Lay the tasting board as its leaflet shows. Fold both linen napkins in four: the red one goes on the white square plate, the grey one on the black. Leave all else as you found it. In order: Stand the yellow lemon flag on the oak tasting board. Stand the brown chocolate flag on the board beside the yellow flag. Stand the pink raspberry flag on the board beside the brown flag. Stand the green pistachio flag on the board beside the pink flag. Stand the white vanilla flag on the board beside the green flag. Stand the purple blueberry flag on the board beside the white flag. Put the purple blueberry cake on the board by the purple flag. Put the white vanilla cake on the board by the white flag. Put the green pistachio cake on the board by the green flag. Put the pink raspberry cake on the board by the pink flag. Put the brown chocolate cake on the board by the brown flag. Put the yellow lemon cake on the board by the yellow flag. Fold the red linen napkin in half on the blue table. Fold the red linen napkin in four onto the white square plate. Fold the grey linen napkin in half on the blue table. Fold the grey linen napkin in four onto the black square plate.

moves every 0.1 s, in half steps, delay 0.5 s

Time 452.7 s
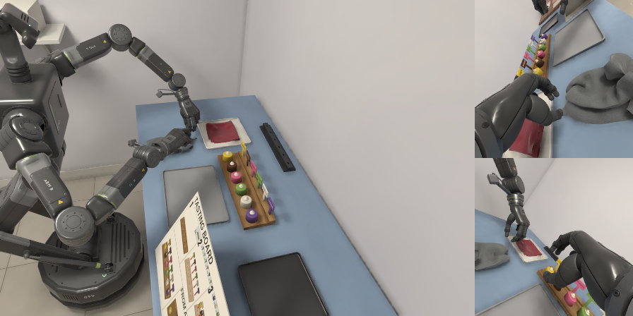C541 R458696491532576556539435566045t515517624i524577625m506578625r490540566l479539559e397687380 L457721551509599492446512584027t515474625i523432625m507432625r490460566l479461560e378631589

R497498501500500500500
L497498501
hold
hold
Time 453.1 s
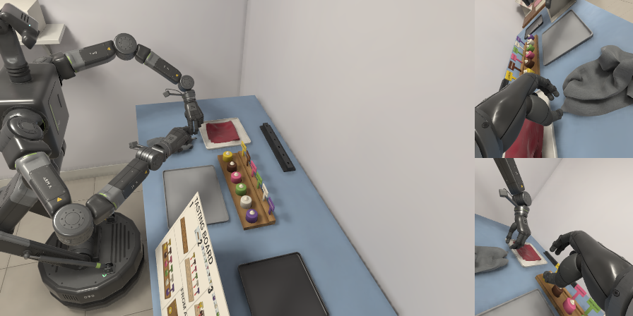C541 R458694491532574560534432565045t515517624i524577625m506578625r490540566l479539559e398683378 L459724552502600496458504591027t515474625i523432625m507432625r490460566l479461560e384639584

hold
hold
R497496503
hold
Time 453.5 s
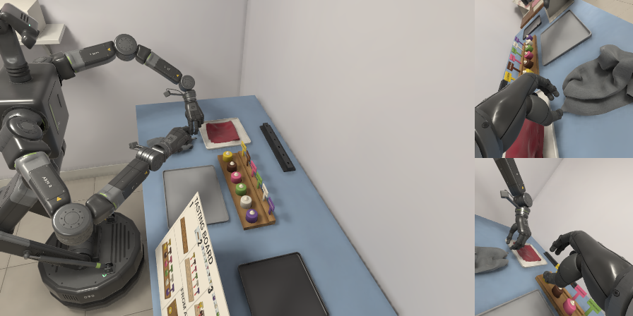C541 R458694491531573560534432565045t515517624i524577625m506578625r490540566l479539559e399682378 L459724552501600497458504591027t515474625i523432625m507432625r490460566l479461560e385640583

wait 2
L499514502t500501500i500499500m500499500
L500530500e499536506
L500538500e501546507
L501536503e499544506
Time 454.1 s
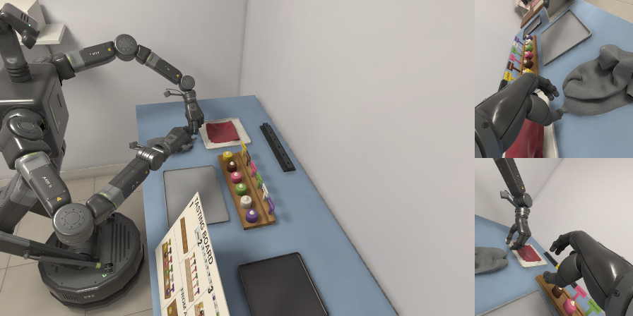C541 R458694491531573560534432565045t515517624i524577625m506578625r490540566l479539559e399682378 L459724552501600497458504591027t515474625i523432625m507432625r490460566l479461560e385640583

L500526500e502532501
L498514499e498522504
L498506499
L497508501
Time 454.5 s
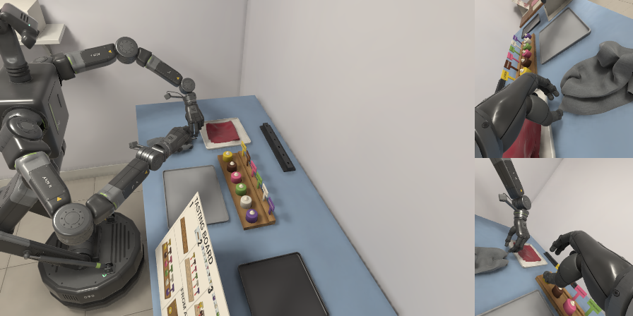C541 R458694491531573560534432565045t515517624i524577625m506578625r490540566l479539559e399682378 L460728552501600496458504591028t515475625i524431625m507432625r490460566l479461560e385643584

L497508501
L497508501e498518504
hold
hold
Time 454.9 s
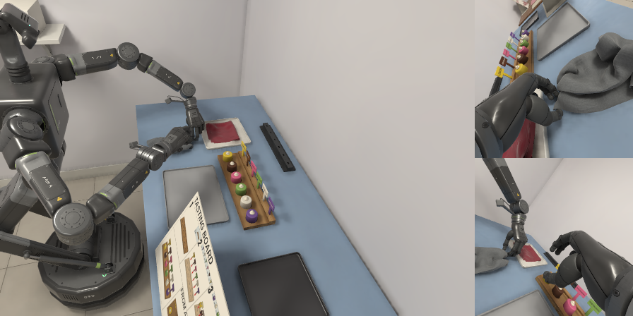C541 R458694491531573560534432565045t515517624i524577625m506578625r490540566l479539559e399682378 L460734552501600496458504591028t515475625i524431625m507432625r490460566l479461560e385650585

hold
Lt500497500i500503500m500503500
Lt500495500i500505500m500505500
Lt500495500i500505500m500505500
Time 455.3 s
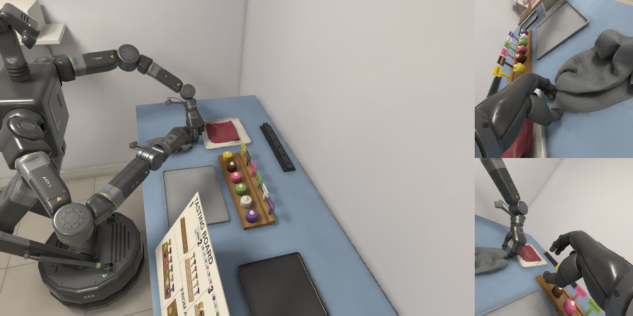C541 R458694491531573560534432565045t515517624i524577625m506578625r490540566l479539559e399682378 L460735552501600496458504591028t515475625i524431625m507432625r490460566l479461560e385652585

Lt500494500i500505500m500505500
Lt500495500i500505500m500505500
Lt500494500i500505500m500505500
Lt500494499i500505500m500505500
Lt500493499i500505500m500505500
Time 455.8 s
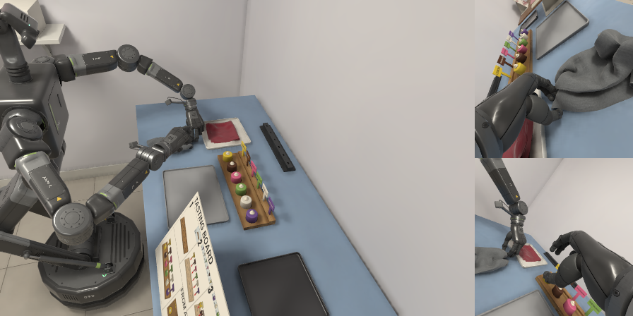C541 R458694491531573560534432565045t515517624i524577625m506578625r490540566l479539559e399682378 L460735552501600497458504591022t515472625i524435625m507435625r490460566l479461560e384653585

Lt500494500i500506500m500505500
L498500499i500506500m500505500
Lt500495500i500506500m500505500
Lt500493500i500506499m500506500
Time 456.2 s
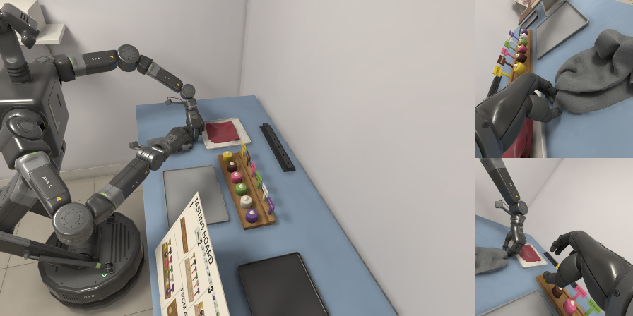C541 R458694491531573560534432565045t515517624i524577625m506578625r490540566l479539559e399682378 L460735552501600497458504591011t515467625i524441626m507441625r490460566l479461560e384653585

Lt500491499i500506498m500506499
Lt500488496i498507498m499506497r500500499
Lt502474490i495513495m498513493r500500497l500499498
Lt504462481i493519491m497518488l501500497
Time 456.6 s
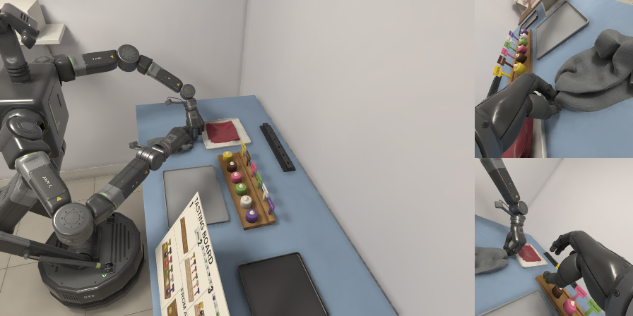C541 R458694491531573560534432565045t515517624i524577625m506578625r490540566l479539559e399682378 L460735552501600497458504591000t515462625i524447626m507447626r490460566l479461560e384653585

Lt505459479i493520490m496519488r500500497l501499497
Lr500500497l501499497
Lr500500497
Lm497518489r500500497l500500498
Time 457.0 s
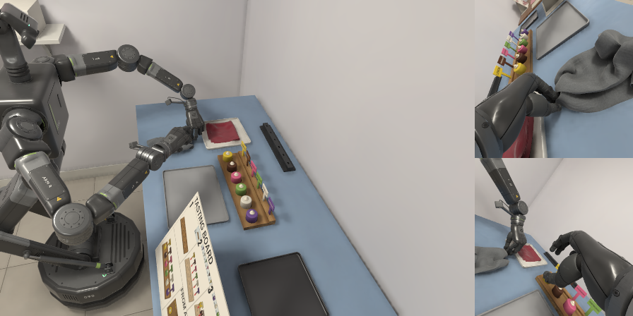C541 R458694491531573560534432565045t515517624i524577625m506578625r490540566l479539559e399682378 L460735552501600497458504591000t515463626i525449626m507449627r490460566l479461559e384653585

R497498501 Li493519491r500500497l500500498
Ll500500498
Lr500499498l500499498
L497496501r500499498l500499498
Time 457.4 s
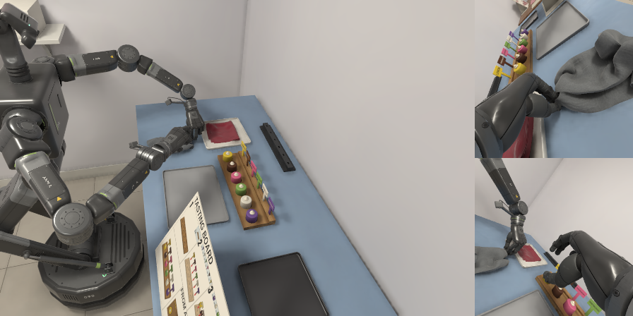C541 R458694491531573560534432565045t515517624i524577625m506578625r490540566l479539559e399682378 L460735552502600496459504591000t515461626i525450626m507450626r490460562l479460555e384653585

L496488500
L493476501r499499499l500499499e492492514
L493468501
L492466499r500498499
L494466499
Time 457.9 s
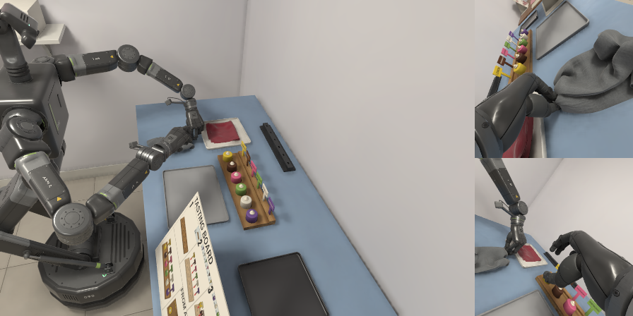C541 R458694491531573560534432565045t515517624i524577625m506578625r490540566l479539559e399682378 L460735552501600497458504591000t514460625i524452625m506451626r490460558l479459553e384653585

L494470499
L494474499
L496480500
hold
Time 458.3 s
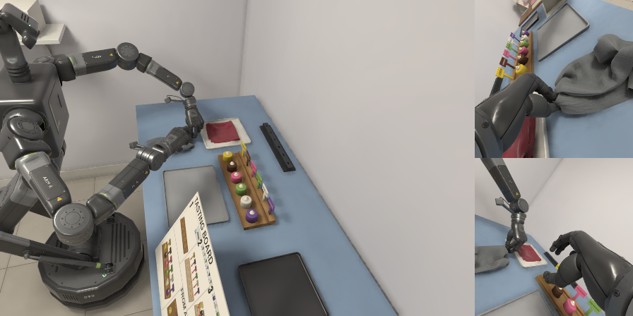C541 R458694491531573560534432565045t515517624i524577625m506578625r490540566l479539559e399682378 L459732552501600497458504591000t514460625i524452625m506451626r490459557l478458551e383651588

hold
L498498499
hold
hold
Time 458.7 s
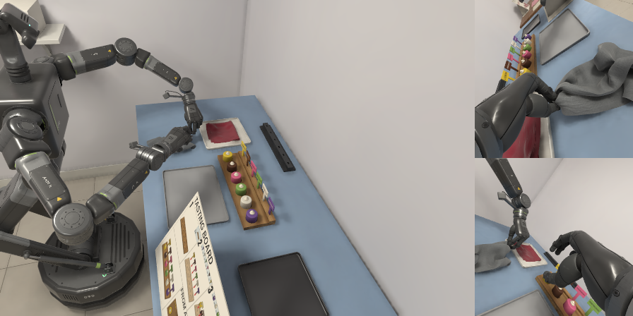C541 R458694491531573560534432565045t515517624i524577625m506578625r490540566l479539559e399682378 L458726552502600497458504591000t514460625i524452625m506451626r490457556l478458551e382646589

L496492500497498497500
L493482501492494492500
L491472500487490490500
L487468499485488489500
L486466498484488486500
L486464498482488486500
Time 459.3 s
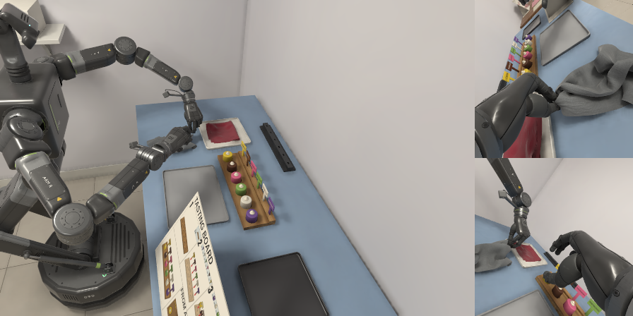C541 R458694491531573560534432565045t515517624i524577625m506578625r490540566l479539559e399682378 L458725552502600496458504591000t514460625i524452625m506451625r490457556l478458551e381646589

L486462498480486485500
L486460498479486482500
L486458498478484481500
L484456497478484481500
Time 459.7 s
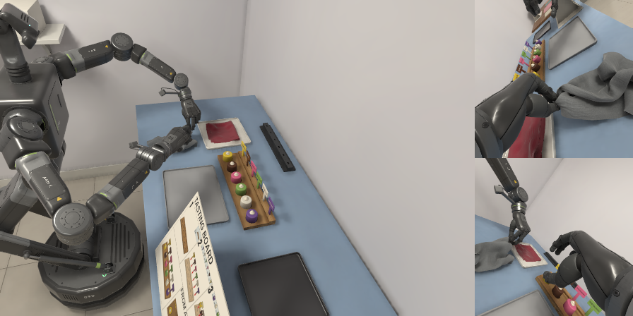C541 R458694491531573560534432565045t515517624i524577625m506578625r490540566l479539559e399682378 L457720551509599488453515587000t514460625i524452625m506451625r490457556l478458551e376644595

L484454497478484481500
L485454495476484481500
L485454495474482480500
L485452495474482480500
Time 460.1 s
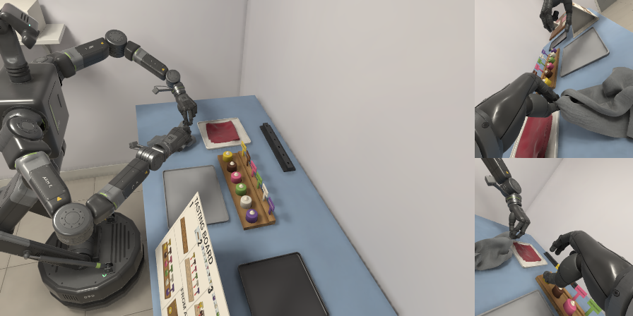C541 R458694491531573560534432565045t515517624i524577625m506578625r490540566l479539559e399682378 L455712550522595477447532579000t514460625i524452625m506451625r490457556l478458551e367644604

L485450495475482478500
L487450494475482478500
L487450494475480478500
L487448494476480481500
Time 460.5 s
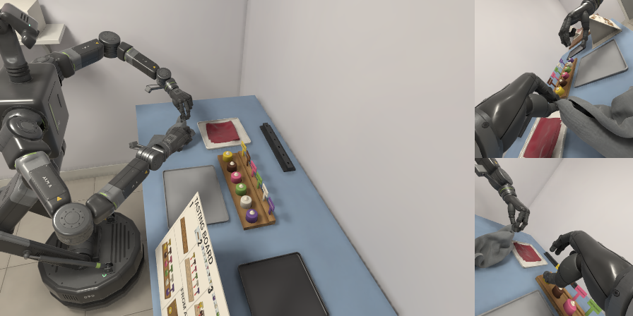C541 R458694491531573560534432565045t515517624i524577625m506578625r490540566l479539559e399682378 L453702549538586465444551565000t514460625i524452625m506451625r490457556l478458551e356649611

L489446495484478486500
L492442492492480494500
L496440489498480499500
L498442490499480502500
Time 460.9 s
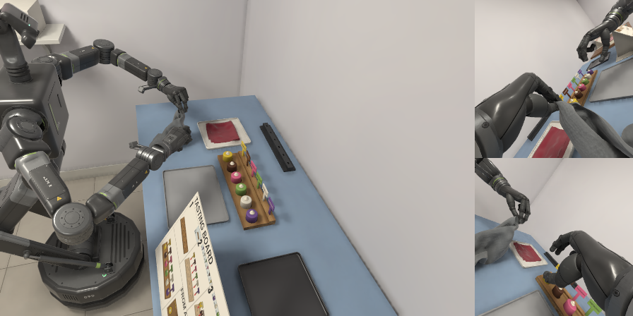C541 R458694491531573560534432565045t515517624i524577625m506578625r490540566l479539559e399682378 L451692548555572457446570547000t514460625i524452625m506451625r490457556l478458551e346660616

L498442490501478503500
L497442492501478503500
L498444490501480503500
L500444491501480503500e519454495
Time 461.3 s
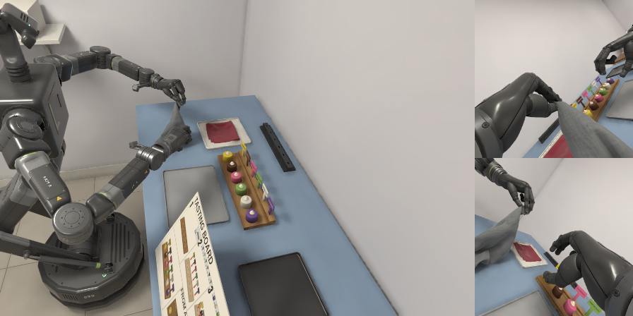C541 R458694491531573560534432565045t515517624i524577625m506578625r490540566l479539559e399682378 L449680547567563460446578532000t514460625i524452625m506451625r490457556l478458551e340668617

L501444492501480503500e523454493
L502442495501480503500
L503446493501480503500
L503446493501480503500
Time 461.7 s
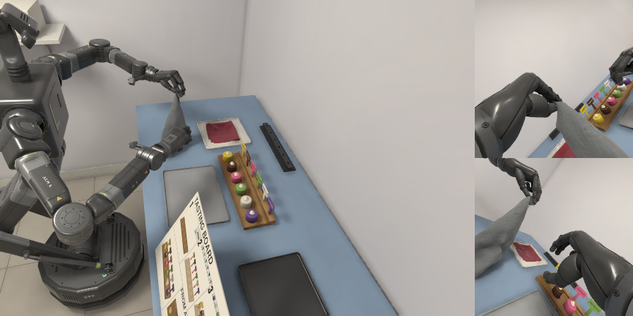C541 R458694491531573560534432565045t515517624i524577625m506578625r490540566l479539559e399682378 L450669546571565471440576523000t514460625i524452625m506451625r490457556l478458551e342660618

L501448492501482503500
L502448495501482503500
L502452495501482503500
L502454495501484503500
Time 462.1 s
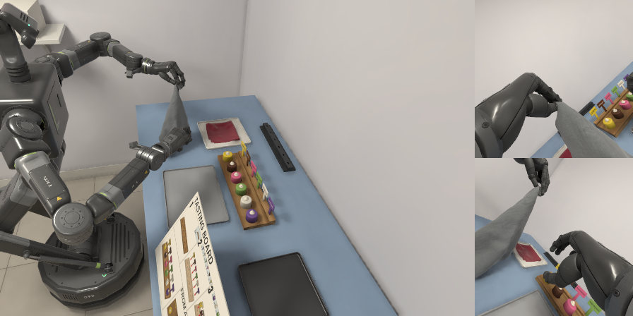C541 R458694491531573560534432565045t515517624i524577625m506578625r490540566l479539559e399682378 L450658545573566482435575515000t514460625i524452625m506451625r490457556l478458551e346651616

L502456495502484501500e523466482
L504458495502486501500e521464481
L502460495501486503500
L502462496499486502500
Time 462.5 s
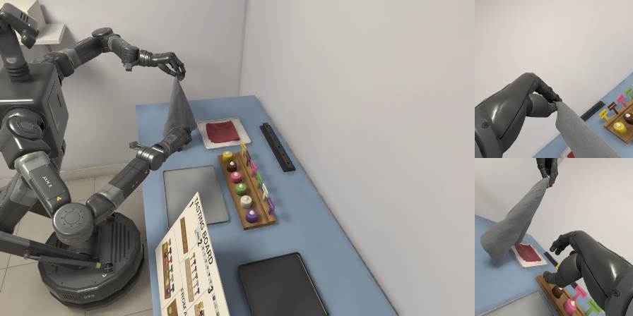C541 R458694491531573560534432565045t515517624i524577625m506578625r490540566l479539559e399682378 L451648544573568491432573506000t514460625i524452625m506451625r490457556l478458551e352644613

L502468496500488500500
L502468496502490501500
L501478498502492501500
L498488499
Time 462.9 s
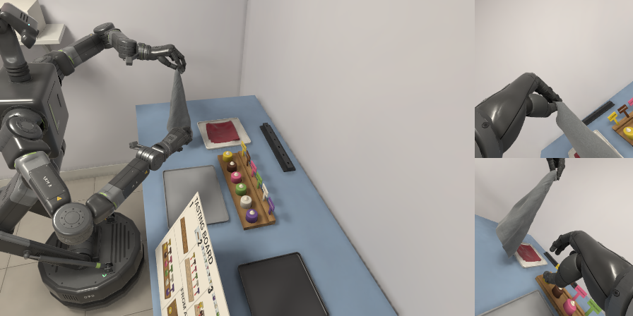C541 R458694491531573560534432565045t515517624i524577625m506578625r490540566l479539559e399682378 L453639543573569500431573500000t514460625i524452625m506451625r490457556l478458551e357638610

L497496501
hold
hold
hold
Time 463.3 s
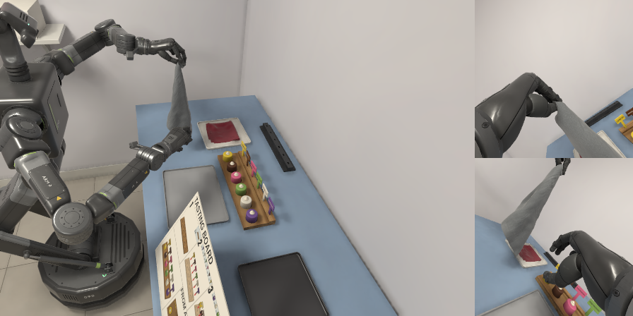C541 R458694491531573560534432565045t515517624i524577625m506578625r490540566l479539559e399682378 L453633542571570506430572494000t514460625i524452625m506451625r490457556l478458551e361633606

hold
L496498500
hold
hold
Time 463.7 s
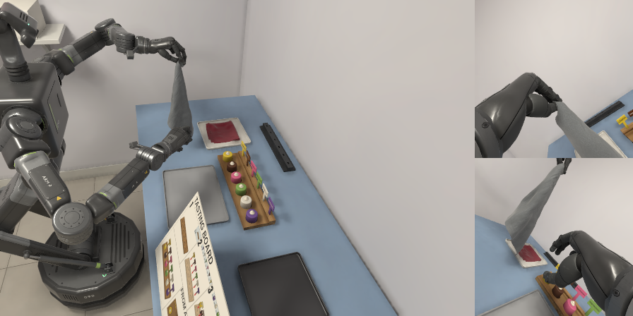C541 R458694491531573560534432565045t515517624i524577625m506578625r490540566l479539559e399682378 L454633542571570507431572494000t514460625i524452625m506452625r490457556l478458551e362632605

hold
L497498501
hold
hold
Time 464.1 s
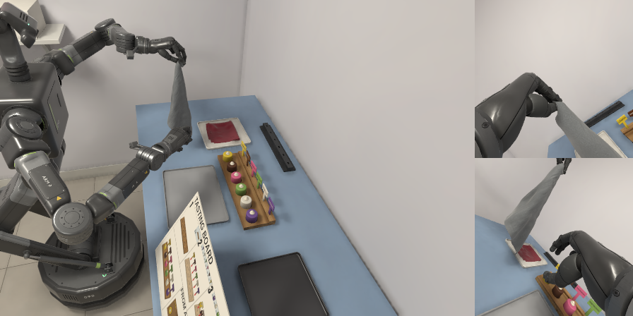C541 R458694491531573560534432565045t515517624i524577625m506578625r490540566l479539559e399682378 L453633542571570507431572494000t514460625i524452625m506452625r490457556l478458551e362632605

hold
hold
hold
hold
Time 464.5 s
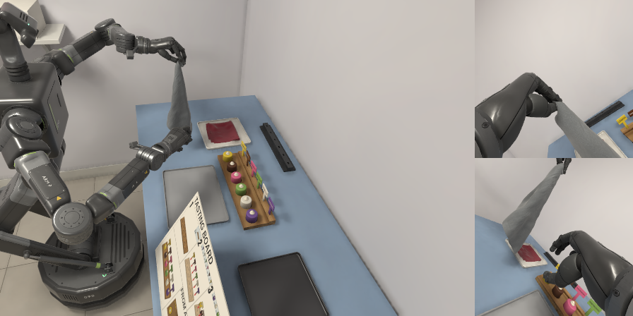C541 R458694491531573560534432565045t515517624i524577625m506578625r490540566l479539559e399682378 L453633542571570507431572494000t514460625i524452625m506452625r490457556l478458551e362632605

hold
hold
hold
hold
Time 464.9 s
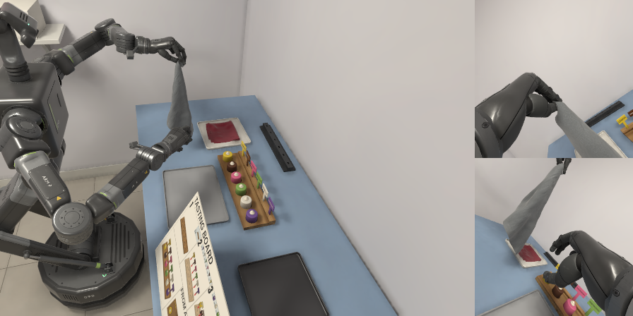C541 R458694491531573560534432565045t515517624i524577625m506578625r490540566l479539559e399682378 L453633542571570507431572494000t514460625i524452625m506452625r490457556l478458551e362632605

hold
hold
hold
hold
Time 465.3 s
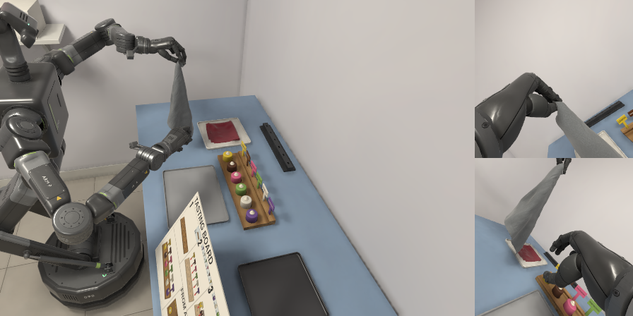C541 R458694491531573560534432565045t515517624i524577625m506578625r490540566l479539559e399682378 L453633542571570507431572494000t514460625i524452625m506452625r490457556l478458551e362632605

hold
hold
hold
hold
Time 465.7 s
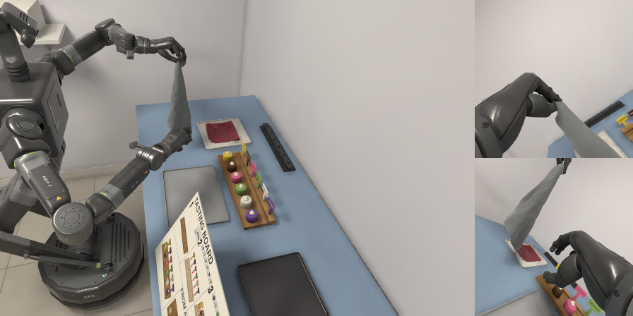C541 R458694491531573560534432565045t515517624i524577625m506578625r490540566l479539559e399682378 L453633542571570507431572494000t514460625i524452625m506452625r490457556l478458551e362632605

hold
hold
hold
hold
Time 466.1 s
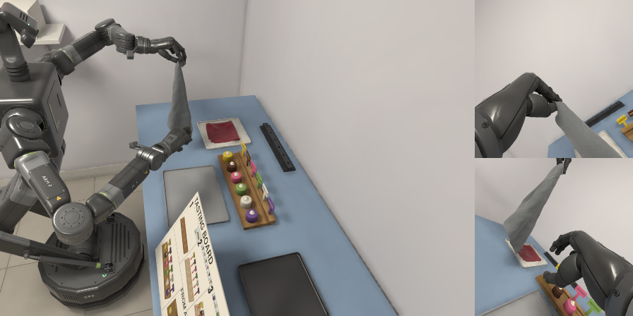C541 R458694491531573560534432565045t515517624i524577625m506578625r490540566l479539559e399682378 L453633542571570507431572494000t514460625i524452625m506452625r490457556l478458551e362632605

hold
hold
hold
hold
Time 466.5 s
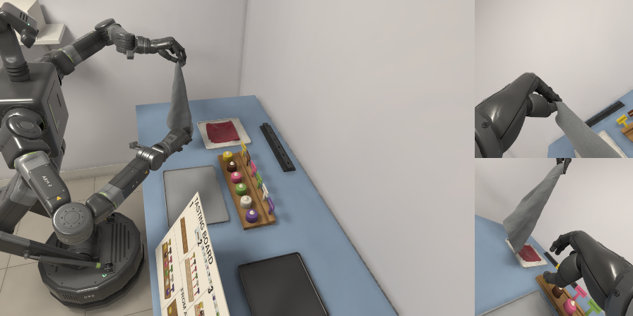C541 R458694491531573560534432565045t515517624i524577625m506578625r490540566l479539559e399682378 L453633542571570507431572494000t514460625i524452625m506452625r490457556l478458551e362632605

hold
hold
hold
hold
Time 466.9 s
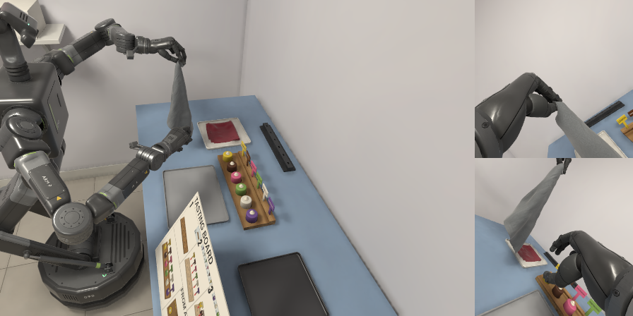C541 R458694491531573560534432565045t515517624i524577625m506578625r490540566l479539559e399682378 L453633542571570507431572494000t514460625i524452625m506452625r490457556l478458551e362632605

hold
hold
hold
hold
